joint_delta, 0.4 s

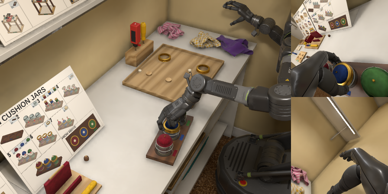R joints -19 10 16 141 3 -18 3, 410 -321 182, 89 -22 -41, 44 9 90, 96, tips 15 -12 123, 21 106 124, 4 106 125, -13 107 122, -28 104 102. L joints 89 95 -98 112 -130 61 -109, 392 546 75, 0 0 -100, -75 -66 0, 64, tips 15 -7 124, 23 -87 125, 6 -87 125, -10 -42 56, -22 -42 51. Torso joints 261. Base. Camera 44 1491 1025, 34 -70 -63, -90 -44 0

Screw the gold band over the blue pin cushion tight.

R501501501501501499501500t500500500i500500500r500500500 L479538517474610361238505t500503500i500497500m500497500r500500500l500500500 B500500500
